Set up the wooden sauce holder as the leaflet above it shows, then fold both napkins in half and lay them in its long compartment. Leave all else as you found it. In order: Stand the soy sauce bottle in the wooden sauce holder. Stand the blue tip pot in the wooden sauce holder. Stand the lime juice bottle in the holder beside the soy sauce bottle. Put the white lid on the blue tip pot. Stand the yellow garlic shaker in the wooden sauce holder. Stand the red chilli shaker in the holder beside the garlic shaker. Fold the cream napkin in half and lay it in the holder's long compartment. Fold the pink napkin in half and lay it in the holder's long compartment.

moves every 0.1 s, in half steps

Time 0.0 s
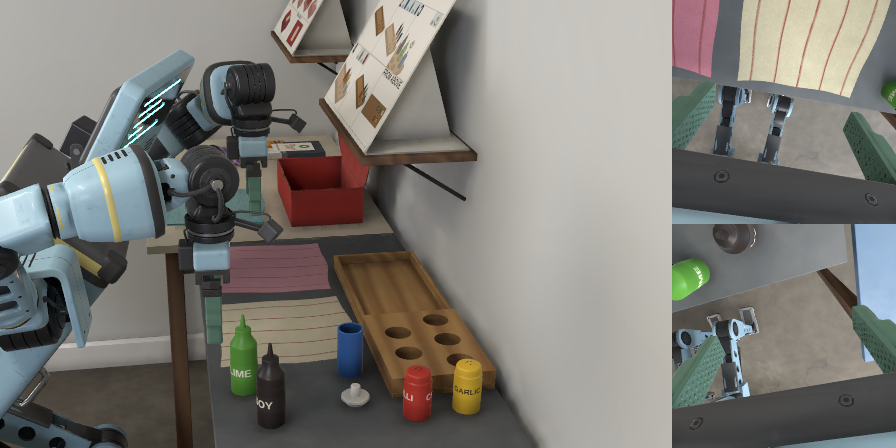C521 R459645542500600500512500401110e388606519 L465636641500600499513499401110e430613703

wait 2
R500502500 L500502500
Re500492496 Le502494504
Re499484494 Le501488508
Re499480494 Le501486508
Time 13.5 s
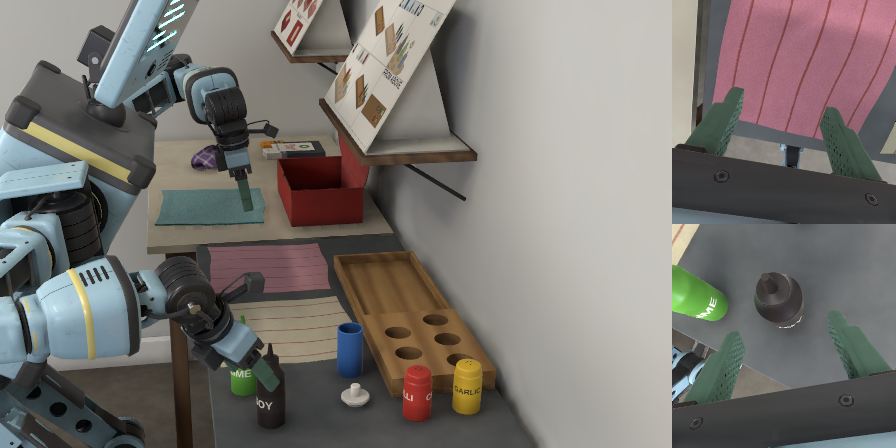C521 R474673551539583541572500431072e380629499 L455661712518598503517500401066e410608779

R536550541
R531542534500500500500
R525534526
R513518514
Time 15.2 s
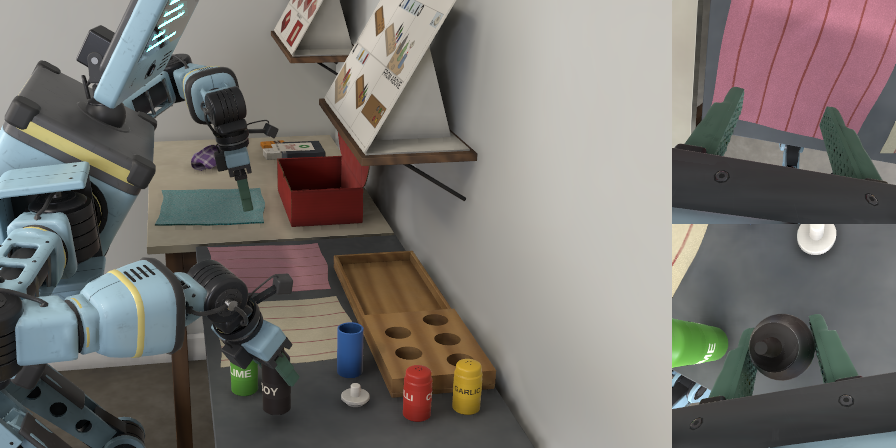C521 R483674561539583540572500430043e396627497 L455661712518598503517500401066e410608779

R553436549
R564438559500504500500
R571444565
R572450568502504499500
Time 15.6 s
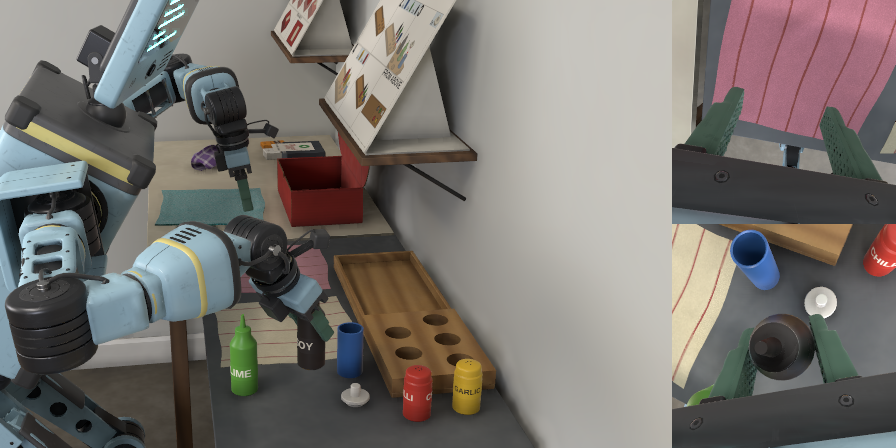C521 R497662573540583539570500428043e416624499 L455661712518598503517500401066e410608779

R573456570502504499500
R573462575499506498500e603474544 Le500502500
R572470577499506498500e600472552
R571482580e592476557
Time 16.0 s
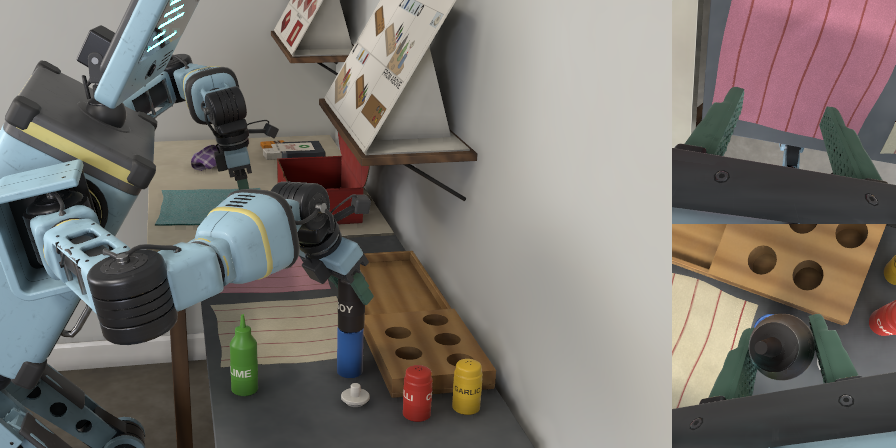C521 R513654590542583538567500426043e439619508 L455661712518598503517500401066e410608779

R572498582502504499500e589482565
R572510582502506499500
R569520581500506500500
R568530579500506500500
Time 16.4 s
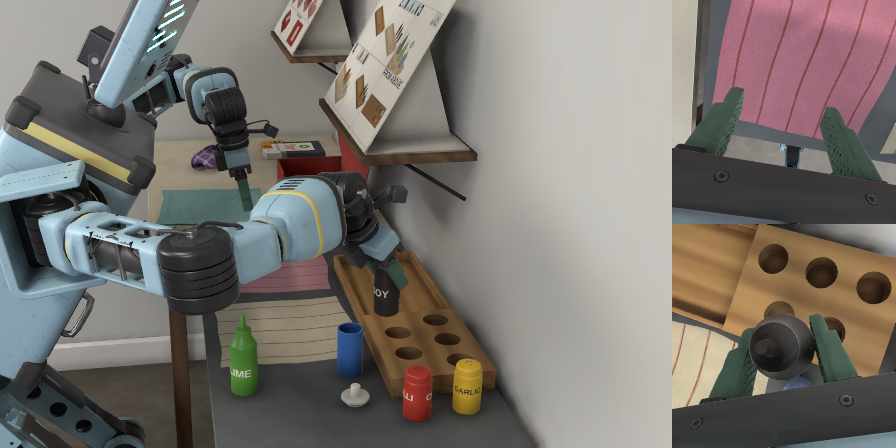C521 R529657607543583536564500423043e458617523 L455661712518598503517500401066e410608779

R567536575
R563542568499504498500
R559542559501506497500e545512572
R546540545e532510556
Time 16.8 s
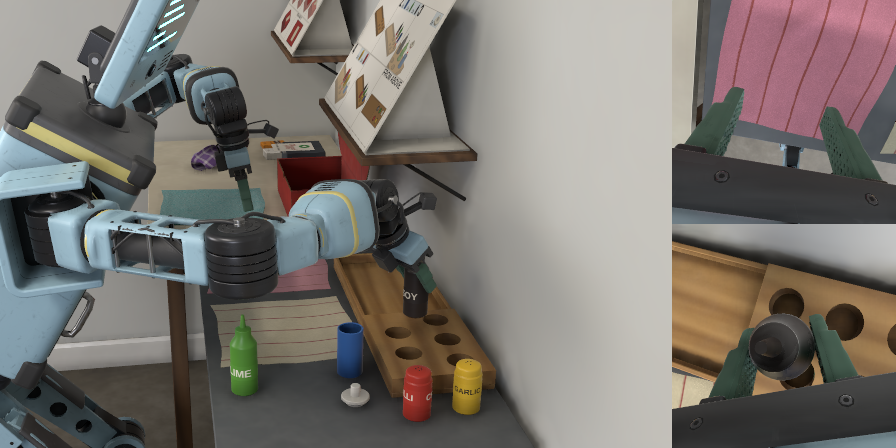C521 R542665622544583535561500421043e470619540 L456661712518598503517500401066e410608779

R533532529500502500500
R519520513500502500500
hold
hold
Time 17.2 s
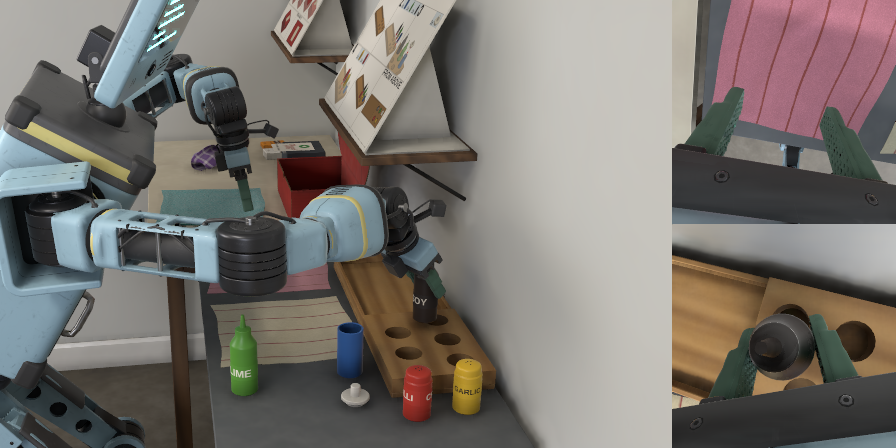C521 R546669625545583534561500420043e473621546 L455661712518598503517500401066e410608779

hold
hold
R516502510
R530504522
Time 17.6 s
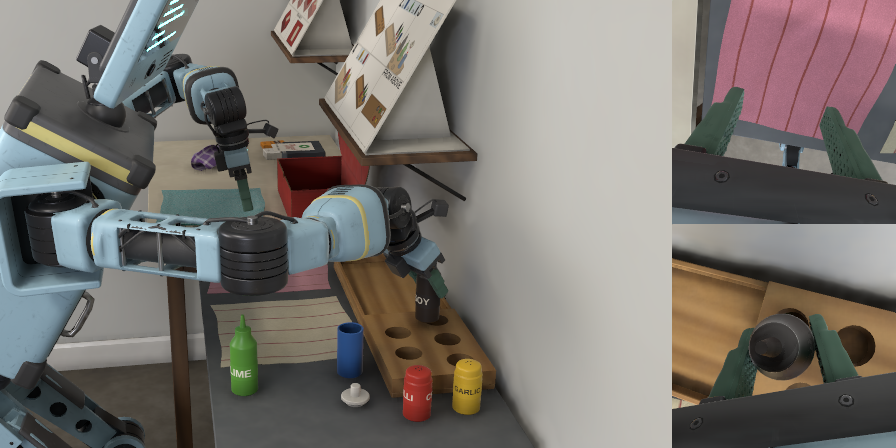C521 R548669626545583534561500421043e474621547 L455661712518598503517500401066e410608779

R528508523
R517510514
R507514506
R502518499
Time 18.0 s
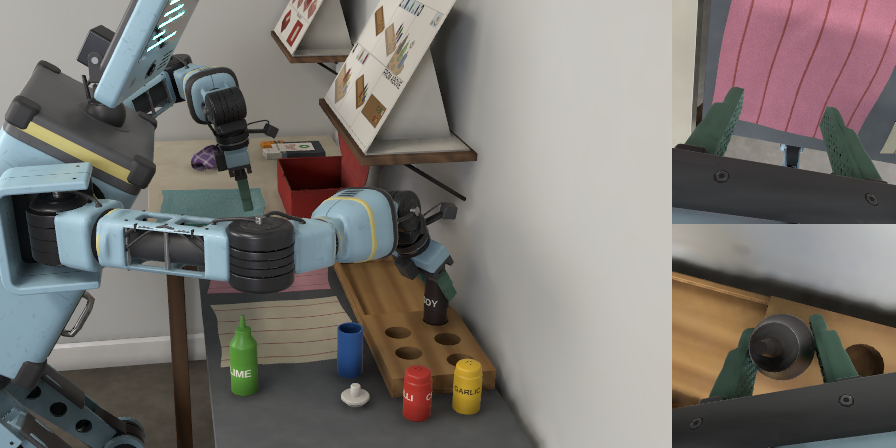C521 R551672629545583534561500420043e476623552 L455661712518598503517500401066e410608779

R499524498
R500528500
R500526500
R500520500
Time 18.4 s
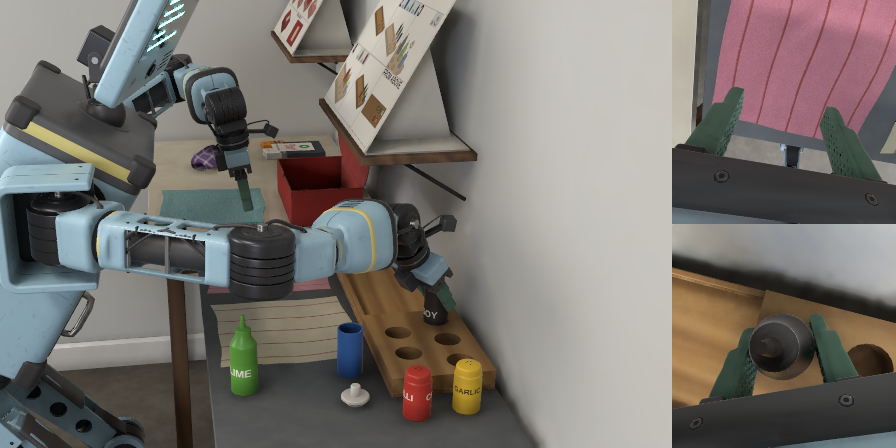C521 R551677628545583534561500421043e476626552 L455661712518598503517500401066e410608779

R498512501
hold
hold
hold
R500506500500500500519
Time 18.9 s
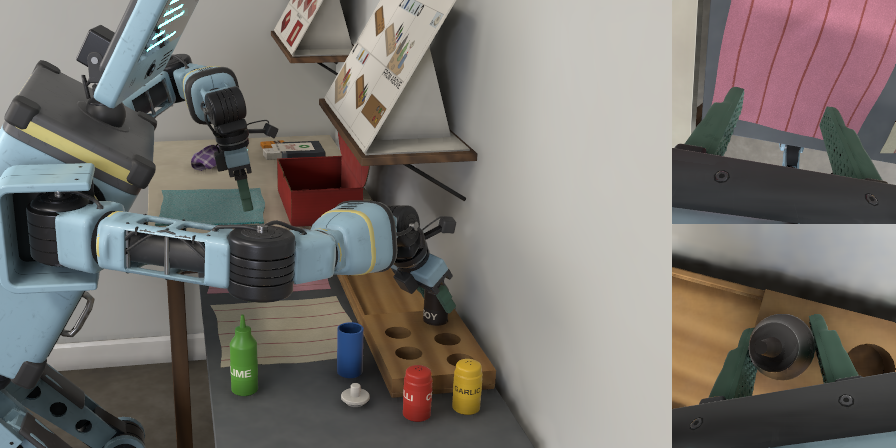C521 R551678628545582534561500420043e476627552 L455661712518598503517500401066e410608779

hold
hold
hold
R491486495500496500500
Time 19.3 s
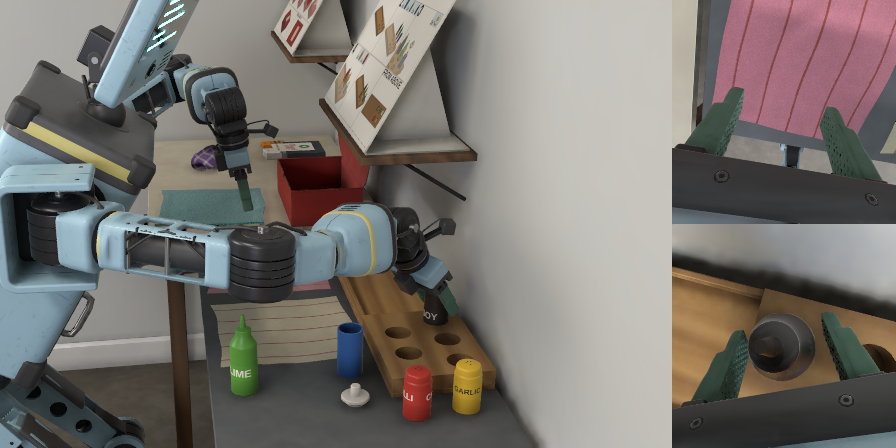C521 R551678629545582534561500420062e476627552 L455661712518598503517500401066e410608779

R480464485500490500500e490478472
R465446470500484500500e481470452
R448442458500478500500
R438450449500472500500
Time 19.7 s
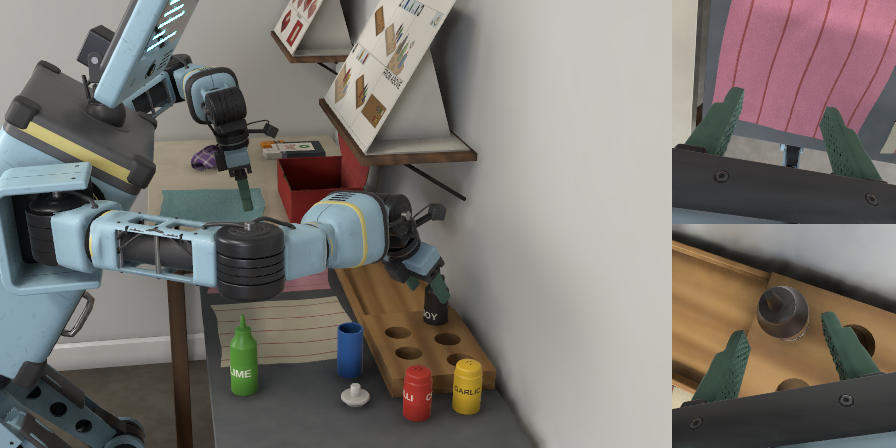C521 R544669623541582539569500428062e472622543 L455661712518598503517500401066e410608779

R430460442500470500500
R425474435499472503500
R423484431499472503500e441498423
R423492431501470502500e436502426
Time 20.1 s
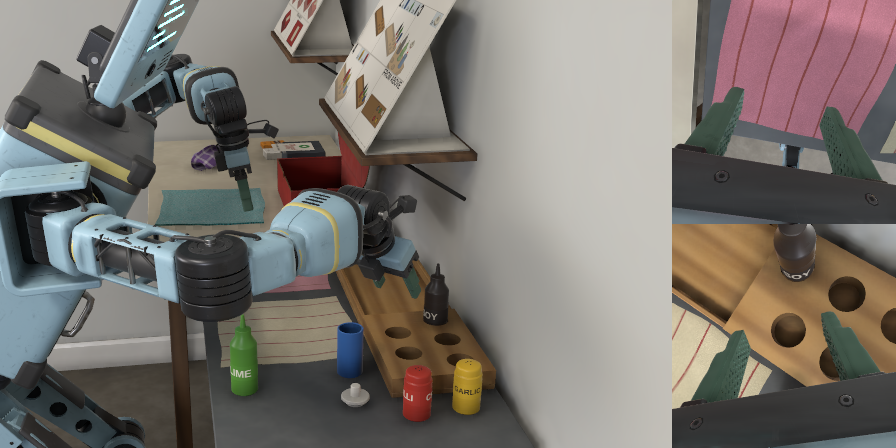C521 R528662609532583546583499444062e460621526 L455661712518598503517500401066e409608779

R421496432500468500500e435508433
R419498431500466500500e434508440
R419496431501466502500e428506442
R421496430501466502500e430508451
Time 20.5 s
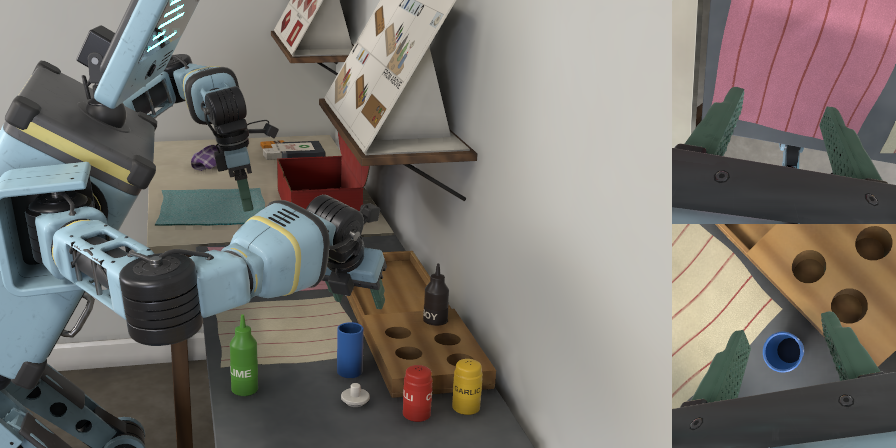C521 R511661595520582553594499465062e445623512 L455661712518598503517500401066e409608779

R421496430498466501500e429504455
R421496430498466501500
R421494430501468502500
R420496429501468502500
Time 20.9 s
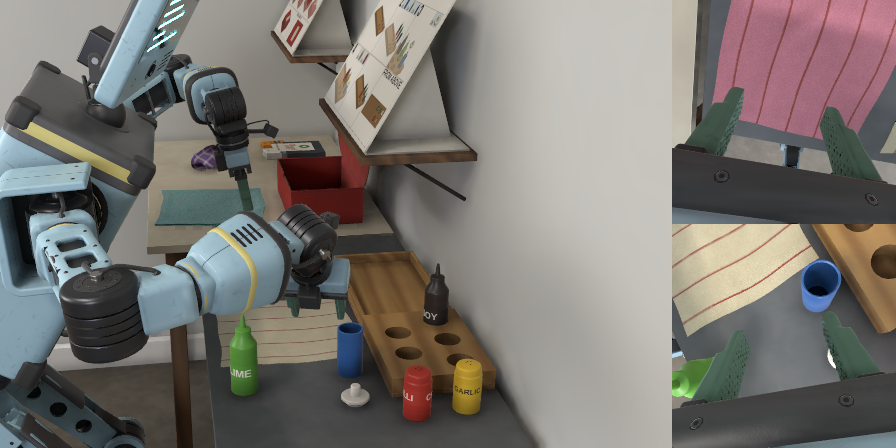C521 R494660580507582556599499489062e429624503 L455661712518598503517500401066e410608779

R420496429501470502500
R423496431498472501500
R428496438498474501500
R439498448501476502500
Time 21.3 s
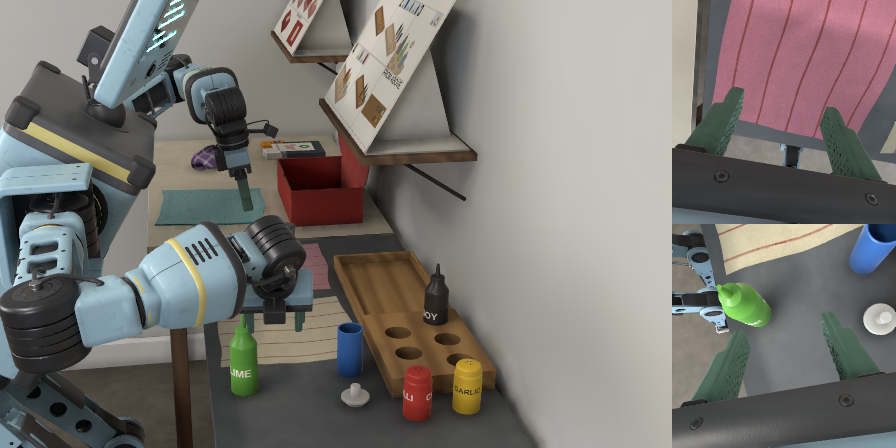C521 R477659566495583556600499510062e413624498 L455661712518598503517500401066e410608779

R454502461501480502500
R470504476498486501500
hold
hold
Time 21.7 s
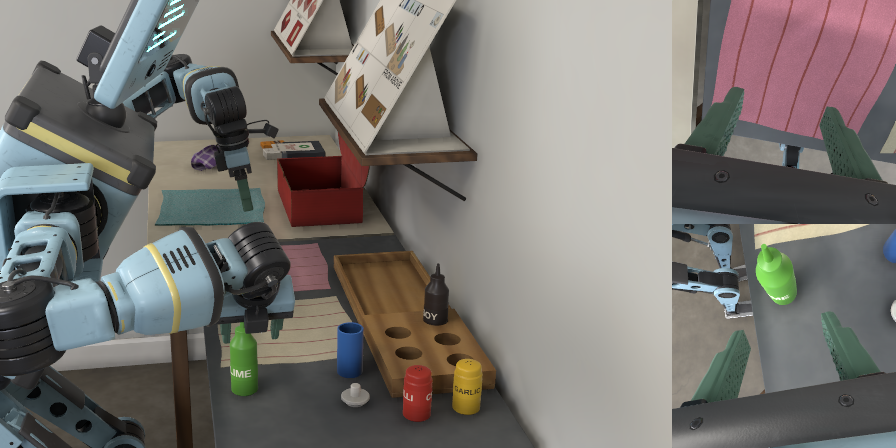C521 R470660560489583555598499520062e407624497 L455661712518598503517500401066e410608779

R500500500501500502500
hold
hold
R493524523500500500510
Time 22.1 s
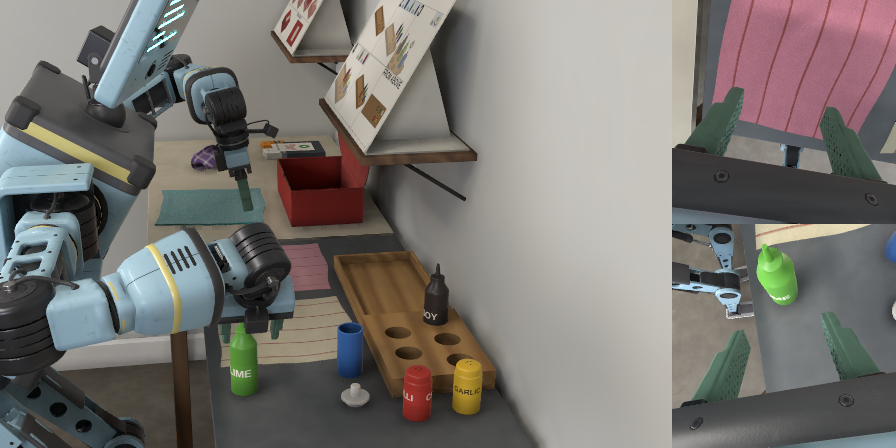C521 R470660560489582555598500520062e407624497 L455661712518598503517500401066e410608779

R486548546
R483558556
R486554557
R488552556
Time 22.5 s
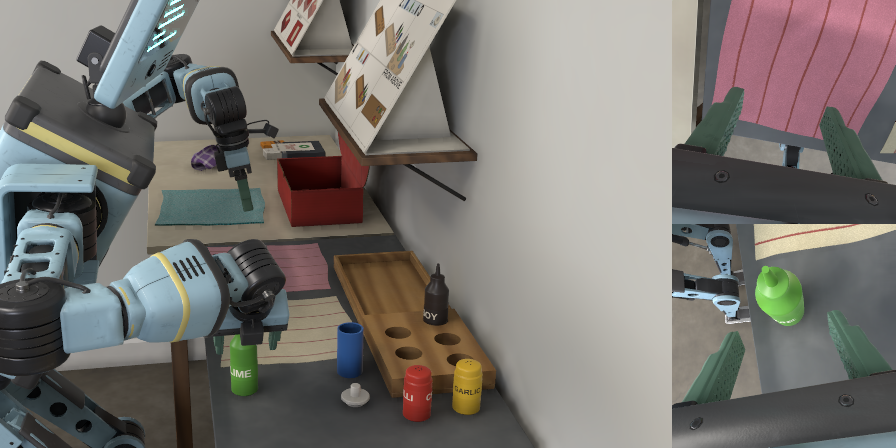C521 R467671572489582555598500520072e410625498 L455661712518598503517500401066e410608779

R488550551
R489542544
R491532535
R496518520
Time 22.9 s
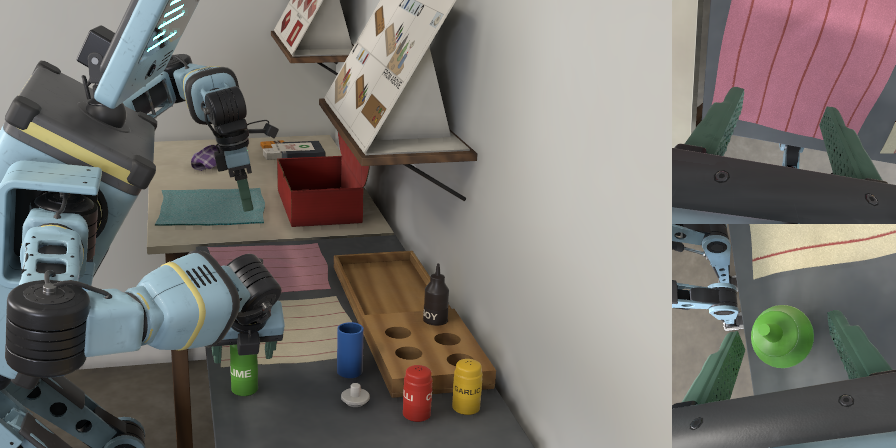C521 R465680581489583555598500520072e415626499 L455661712518598503517500401066e410608779

hold
hold
R500500500
R500500500500500500460
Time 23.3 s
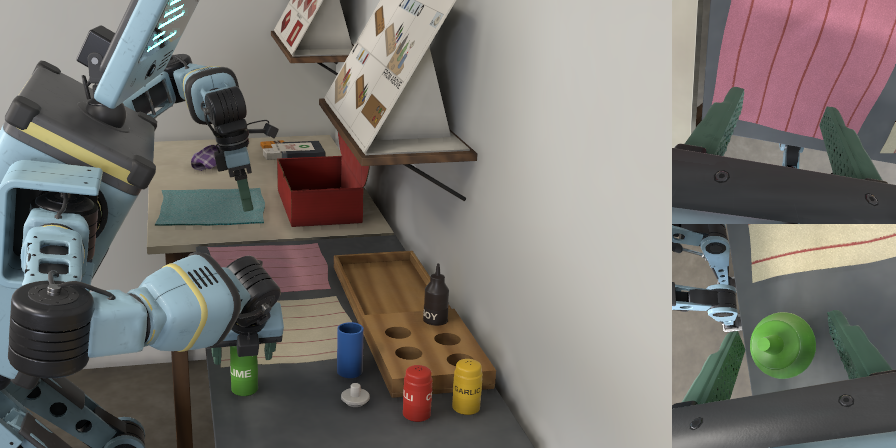C521 R465681582489583555598500520071e416626499 L455661712518598503517500401066e410608779

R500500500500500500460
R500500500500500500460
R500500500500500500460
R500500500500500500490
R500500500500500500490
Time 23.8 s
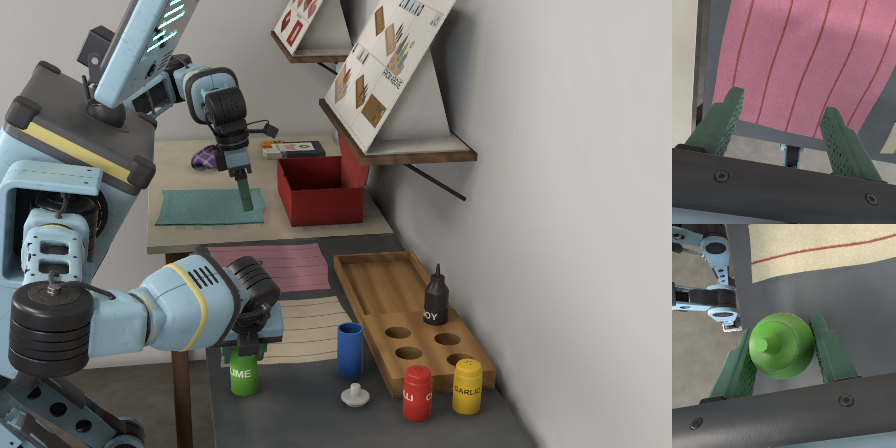C521 R465681582489582555598500520043e416626499 L455661712518598503517500401066e410608779

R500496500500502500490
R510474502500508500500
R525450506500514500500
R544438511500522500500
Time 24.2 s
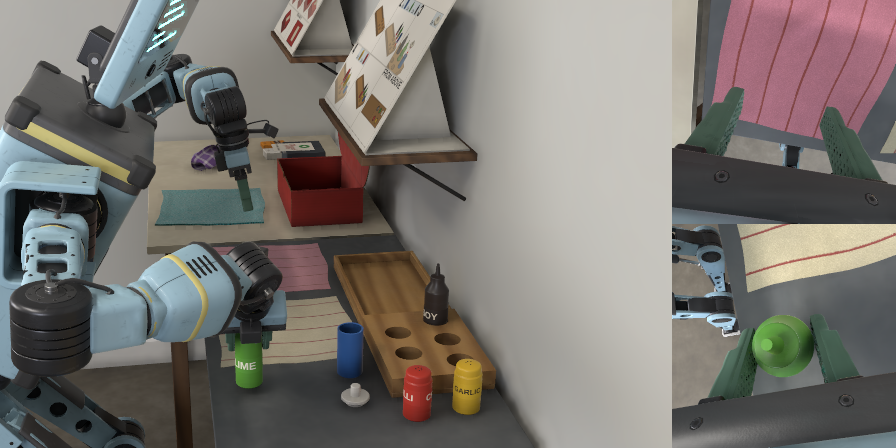C521 R468674583493583556599500512045e416625499 L455661712518598503517500401066e410608779

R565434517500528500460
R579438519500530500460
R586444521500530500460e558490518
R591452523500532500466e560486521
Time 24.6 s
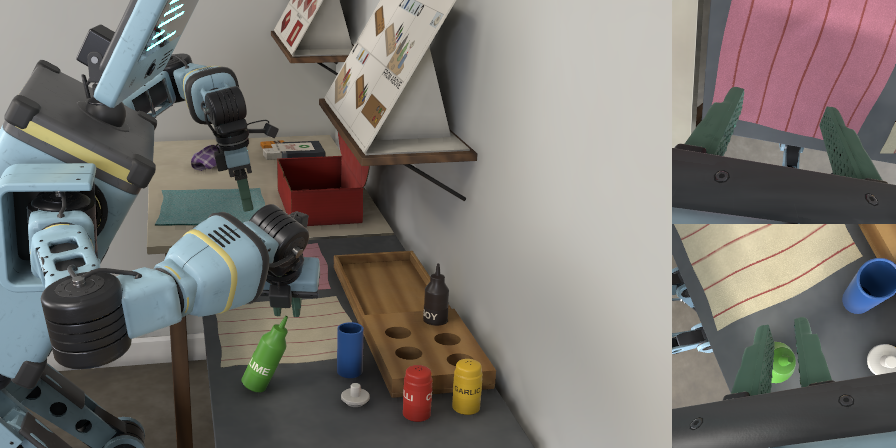C521 R486661587506583556599500489012e426624502 L456661712518598503517500401066e410608779

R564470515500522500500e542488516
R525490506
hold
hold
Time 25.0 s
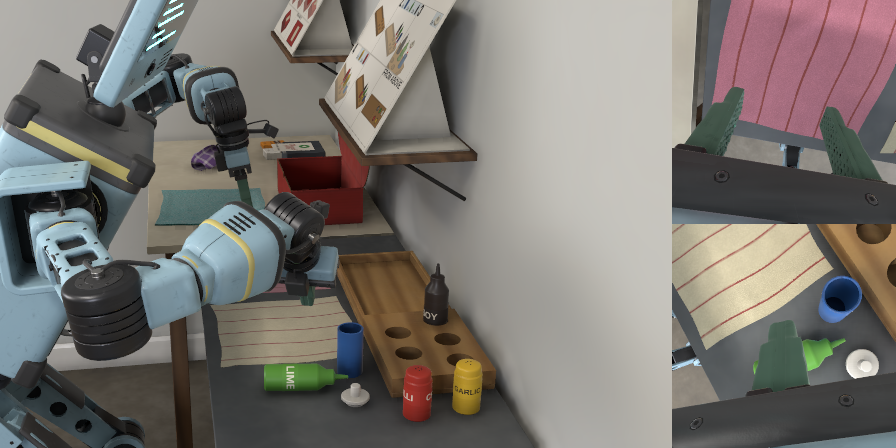C521 R491658588509583556599500483000e432623504 L455661712518598503517500401066e410607779

hold
R504504500498500501540
R523516498492504501540
R545532497487510501540
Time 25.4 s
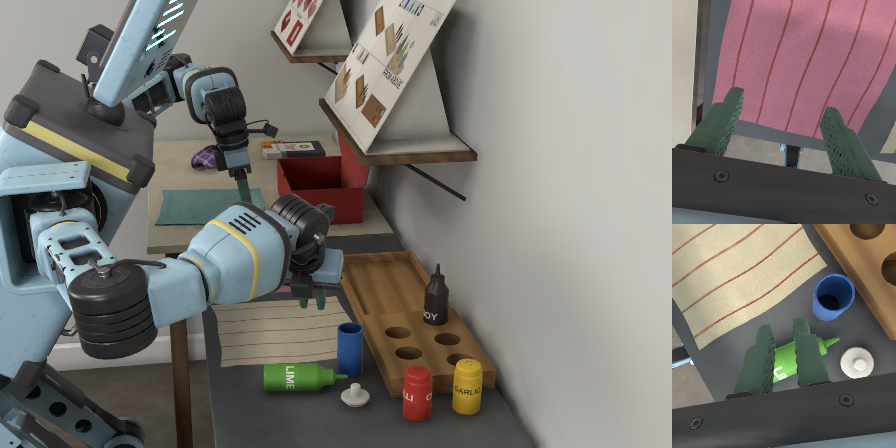C521 R495660588510585552598500481025e434623505 L455661712518598503517500401066e410607779

R556542497486512502540
R557542496486512502534
R546536499488508503500
R532528503492506501500
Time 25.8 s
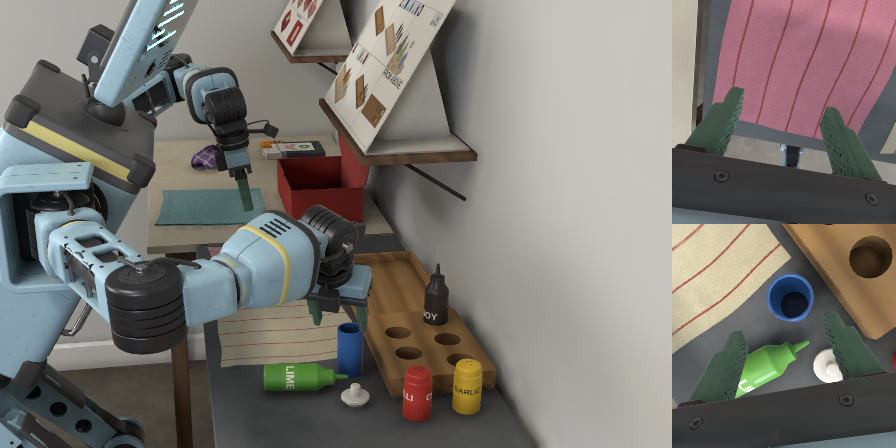C521 R506669588511589543596501474066e443624510 L455661712518598503517500401066e410607779

R517516503496504500500
hold
hold
hold
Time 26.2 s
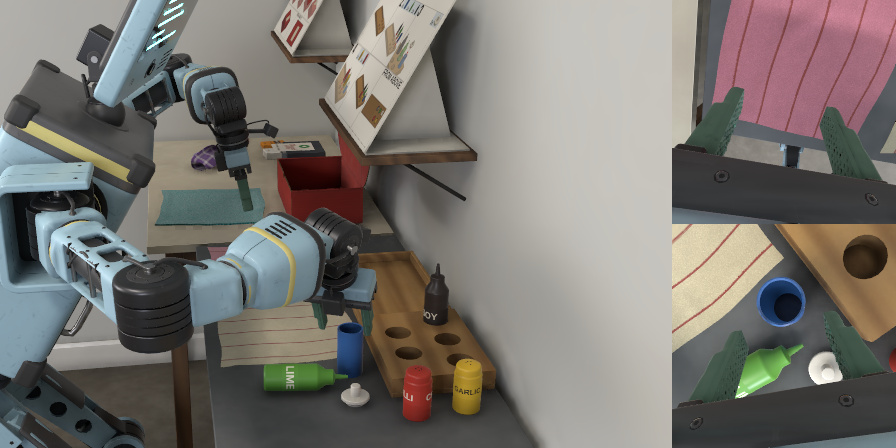C521 R507670588512590542596500472066e445624512 L455661712518598503517500401066e410607779

R504518514500500500506
R510534526
R509542531
R509538529e520502515
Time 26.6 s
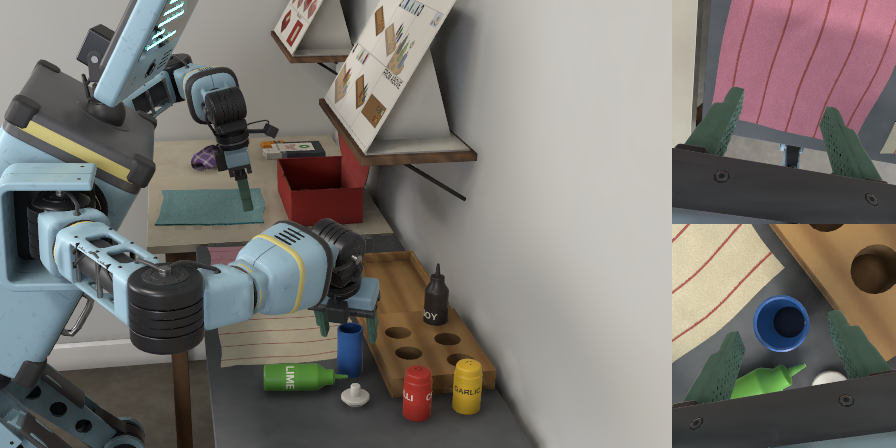C521 R509677593512590542596500472072e448626514 L455661712518598503517500401066e410607779

R506532524e517502514
R506522517
R502514510
hold
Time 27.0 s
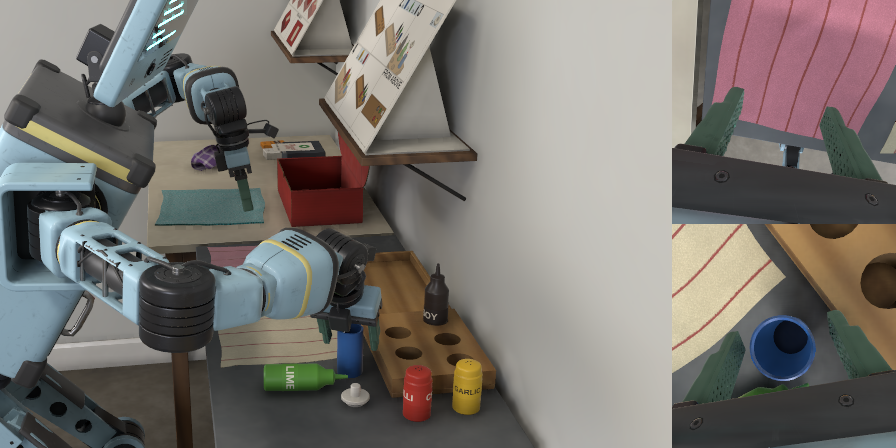C521 R510681596512590542596500472072e451627517 L455661712518598503517500401066e410607779

hold
hold
R500500500500500500460
R500500500500500500460
R500500500500500500460
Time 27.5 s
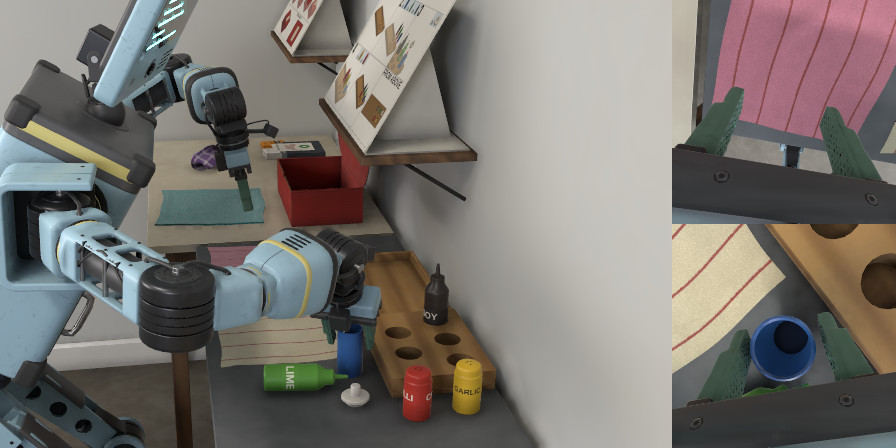C521 R510681596512590542596500472049e451627517 L455661712518598503517500401066e410607779

R500500500500500500460
R500500500500500500460
R500500500500500500490
R504484498500502500490
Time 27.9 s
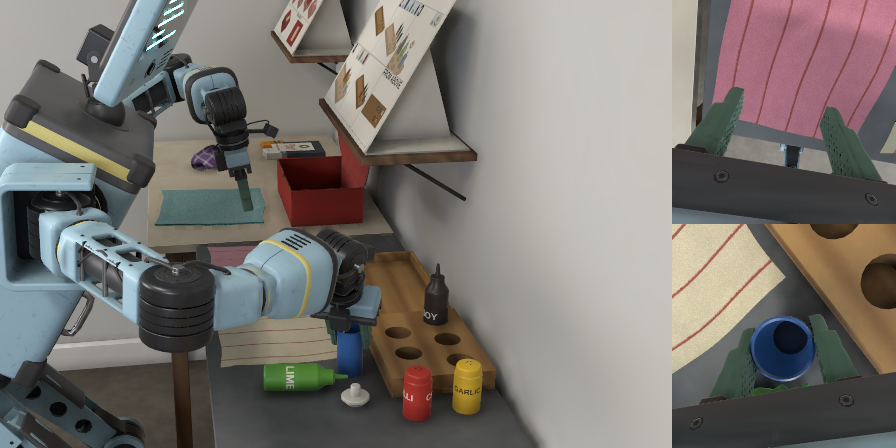C521 R510681596512590542596500472043e451627517 L455661712518598503517500401066e410607779

R507454497500508500490
R517436494500512500500
R529438491500514500500
R552450488500518500500
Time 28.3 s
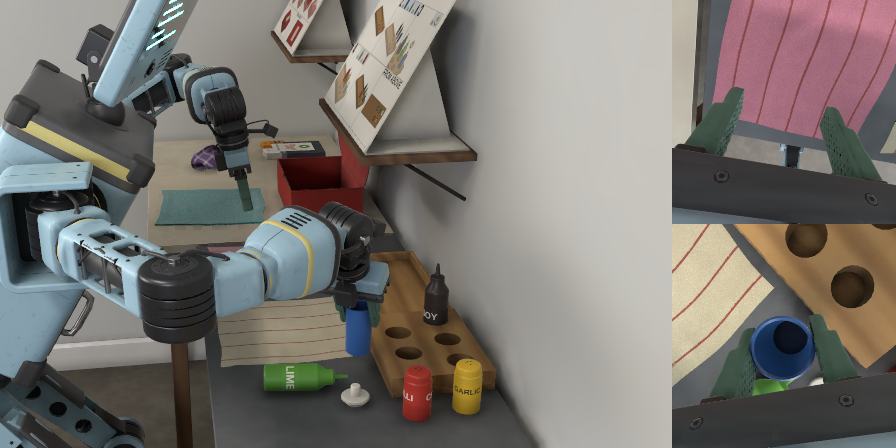C521 R515668595516590541593500463043e452624517 L455661712518598503517500401066e410607779

R575462482500524500500
R592478476498530501500e532482532
R601494472500532500500
R603506471499530498500
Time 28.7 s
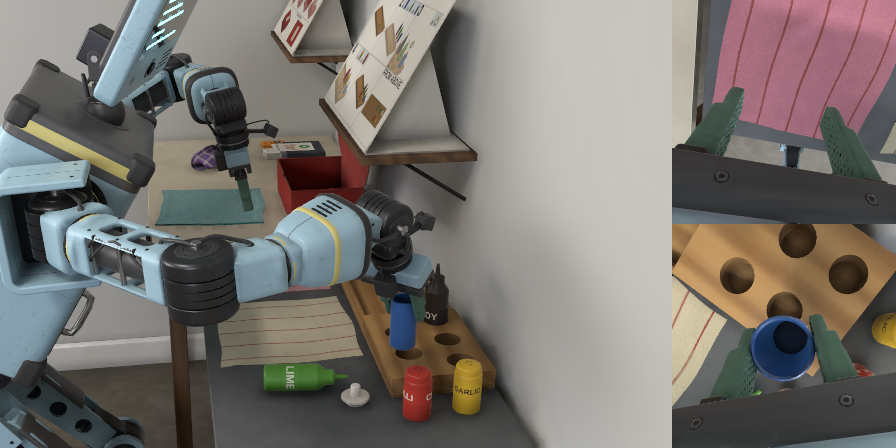C521 R535664589524590537583501444043e458621524 L455661712518598503517500401066e410607779

R598518474499526498500
R583520480499522498500
R562520487499518498500
R537516494499514498500
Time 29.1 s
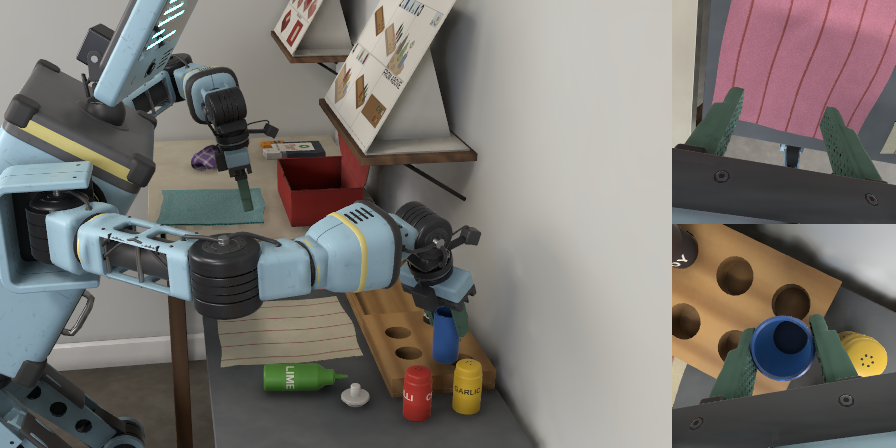C521 R551668585529590532574500432043e466623533 L455661712518598503517500401066e410607779

R514508498
hold
hold
R500500500
R509500509
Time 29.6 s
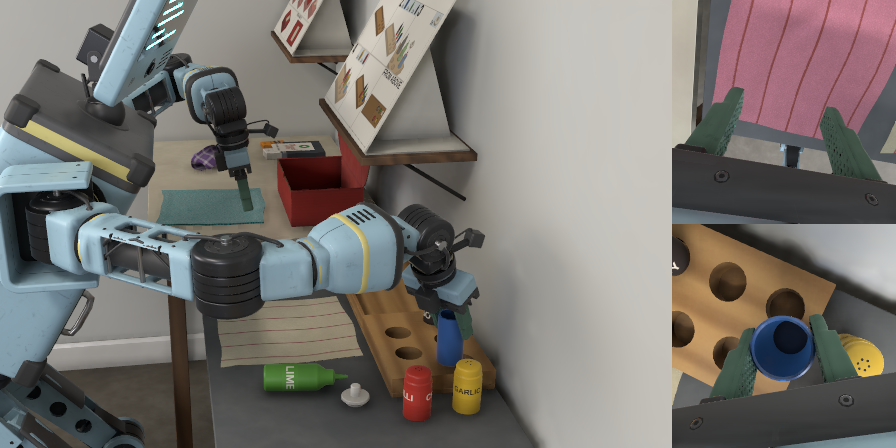C521 R552669585530590532572500431043e466623534 L455661712518598503517500401066e410607779

R524502524
R528506533
R522510525
R512514512e513498518
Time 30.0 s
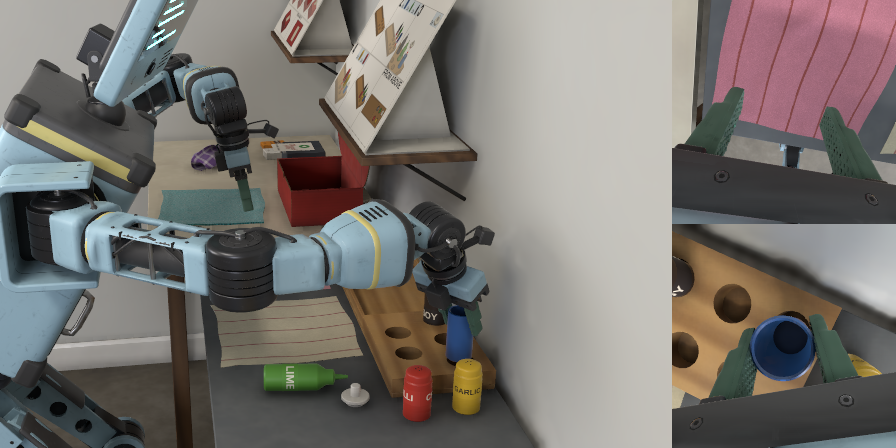C521 R557670591530590532572500431043e470624541 L456661713518598503517500401066e410607779

R503518503
R500522500
R500526500 L500500500
R500526500
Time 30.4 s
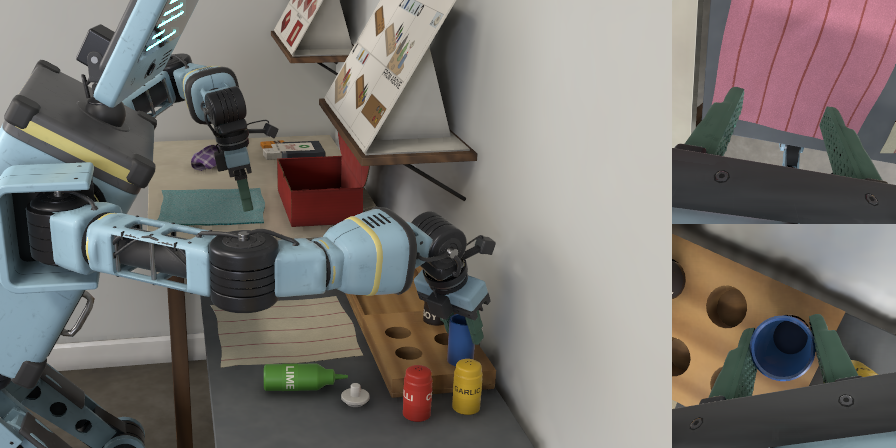C521 R557674591530590532572500431043e471625541 L455661712518598503517500401066e410608779

R498524501
R500518500
hold
R500502500
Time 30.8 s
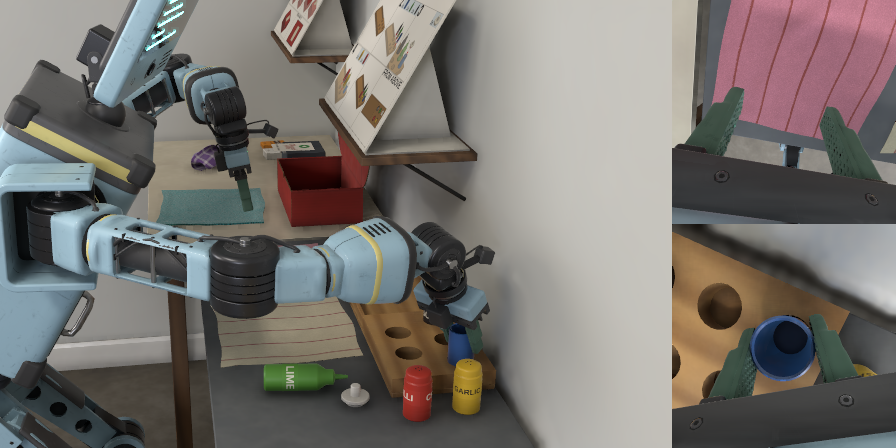C521 R557678591530590532572500431043e471627541 L455661712518598503517500401066e410608779

hold
hold
R500502500500500500519
hold
hold
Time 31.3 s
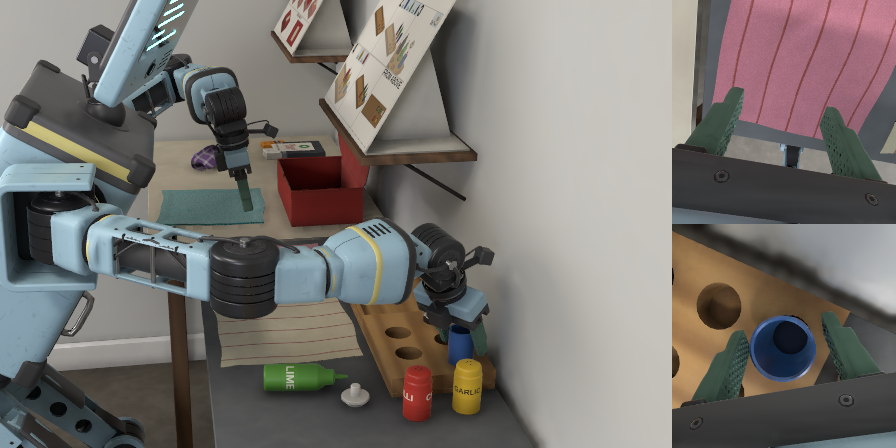C521 R557678591531590532572500431062e471627541 L455661712518598503517500401066e410608779

hold
R493486494495502504500
R483460486490508511500
R470444478485514515500
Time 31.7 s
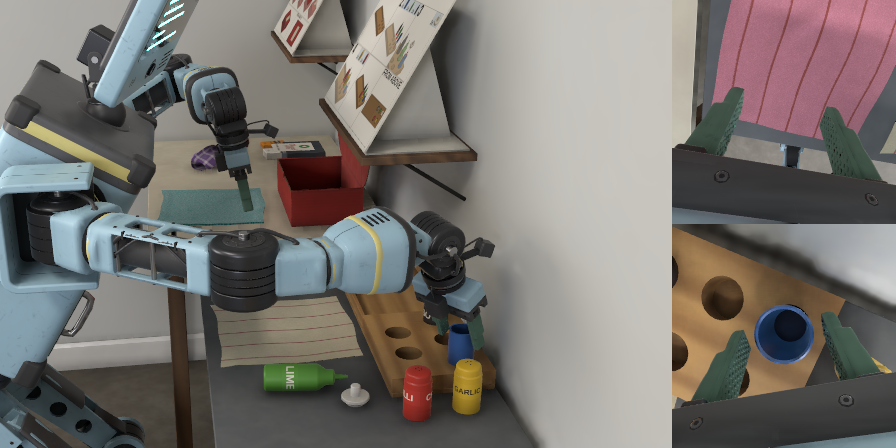C521 R555673589527593526569500428062e471625541 L455661712518598503517500401066e410608779

R458442475482518519500
R443456475479520522500e495458494
R433472478480520524500e491462489
R421492481481520526500
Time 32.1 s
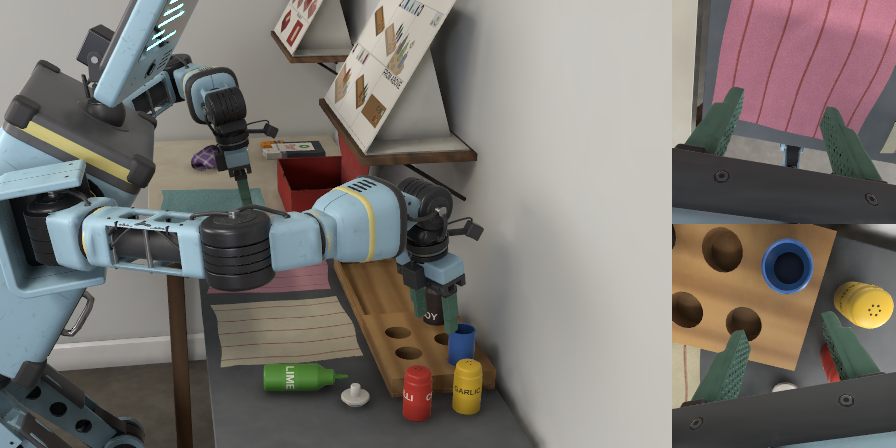C521 R542665584514599509558500419062e469616539 L455661712518598503517500401066e410608779

R409508484482520528500
R399520486484520529500
R392526489484520529500
R394528493484520529500e486500478
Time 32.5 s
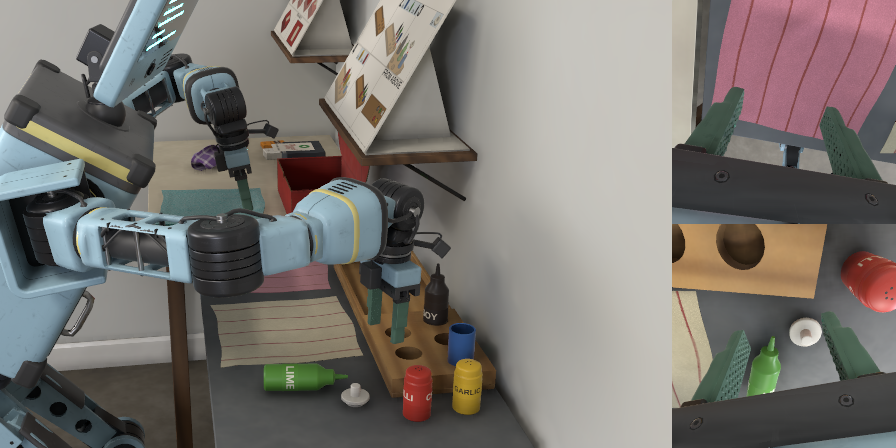C521 R520669581494600497545500411062e466616533 L455661712518598503517500401066e410608779

R402526496487520530500
R418522498489522529500
R431522498488522532500
R447514500491520533500
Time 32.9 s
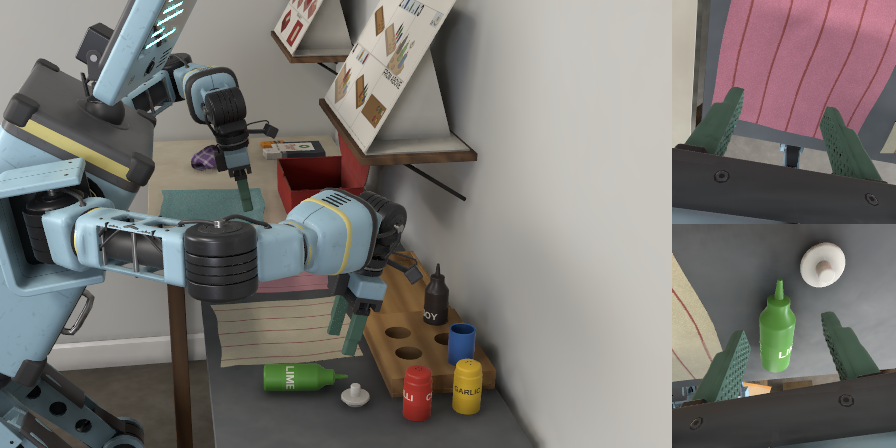C521 R503674581472596491530500405062e464617531 L455661712518598503517500401066e410607779

R459510501492520532500
R467508500492522530500
R474506501492520530500
R479504503496520530500e513506518
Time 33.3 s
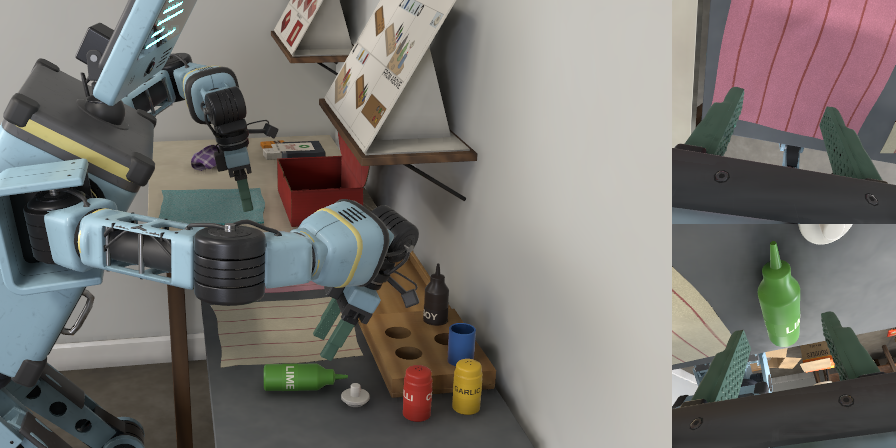C521 R497675581450586492515500401062e467620534 L455661712518598503517500401066e410607779

R484502503498520529500
R489500500498516525500
R492500501498512521500e509498516
R496500502498508514500e506492513
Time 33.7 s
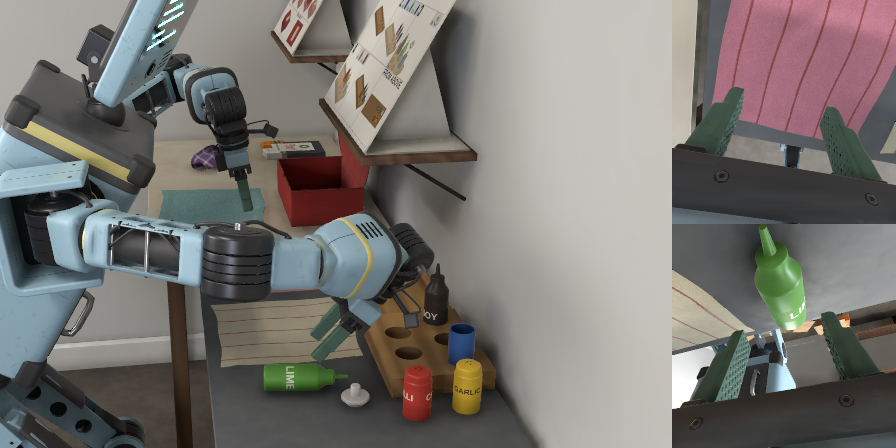C521 R495675581435576498504500400062e469620538 L455661712518598503517500401066e410608779

hold
R500500500
hold
hold
R492526497500500500504
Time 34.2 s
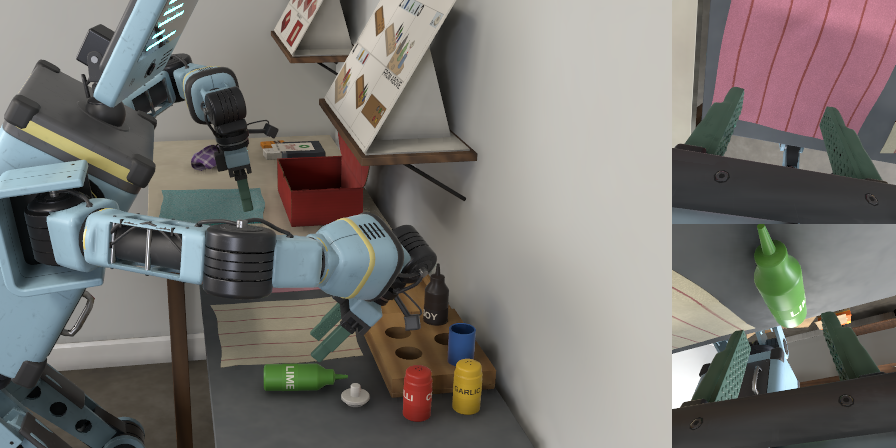C521 R495675581434575498503500400062e469620539 L455661712518598503517500401066e410608779

R486550493
R483556492
R485550496e494514492
R485546500
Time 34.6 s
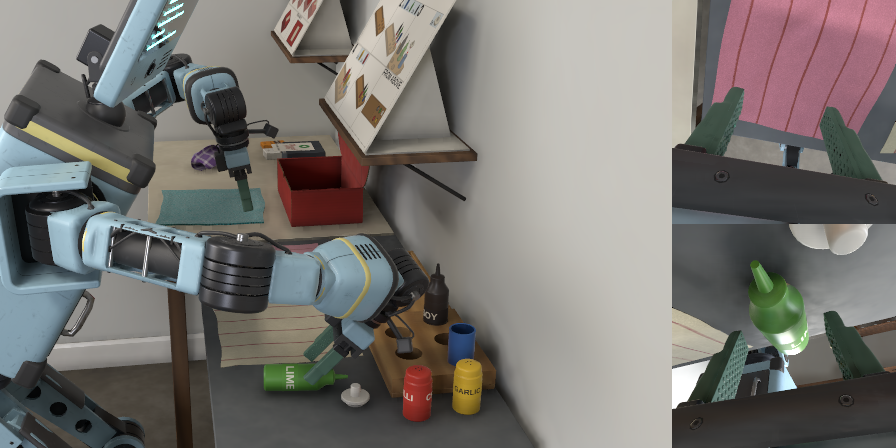C521 R491686580434575498503500400066e469624537 L455661712518598503517500401066e410608779

R487538501
R493522499
hold
R500500500
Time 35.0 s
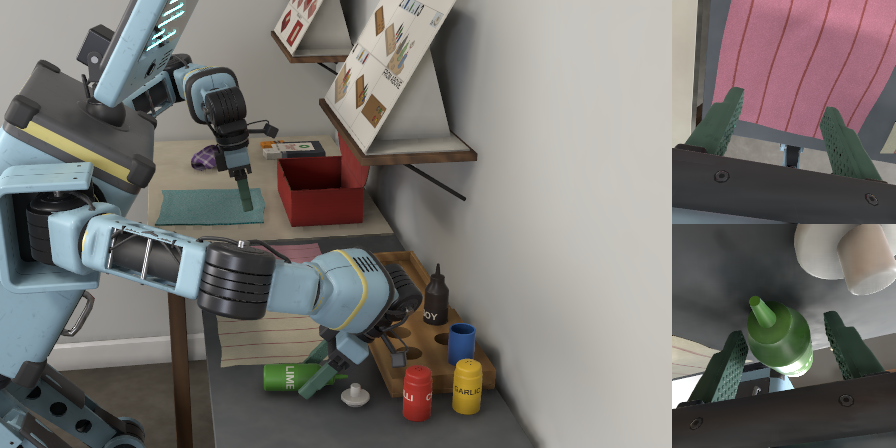C521 R490691580434575498503500400066e468627537 L455661712518598503517500401066e410608779

hold
R500500500500500500460
R500500500500500500460
R500500500500500500460
R500500500500500500460
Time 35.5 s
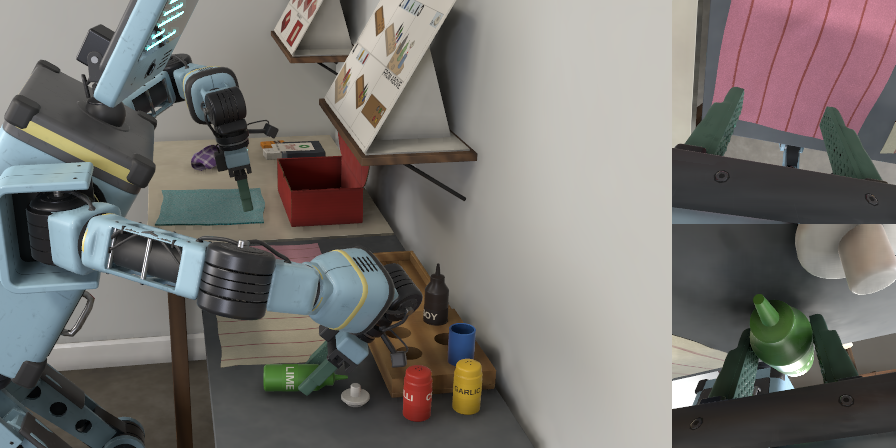C521 R490691580434575498503500400043e468627537 L455661712518598503517500401066e410608779

R500500500500500500490
R500500500500500500490
R500500500500500500490
hold
R502496499501500497500
R505476502501498488500
R512452503502498479500
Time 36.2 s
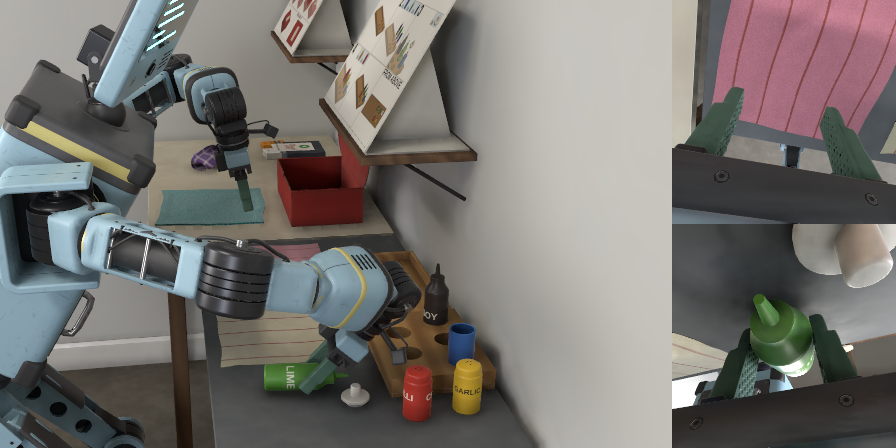C521 R490690580437577498504500400043e468625535 L456661712518598503517500401066e410608779

R524440509501496473500
R533442514501494469500
R544448520503494468500e498460501
R549456522503494468500
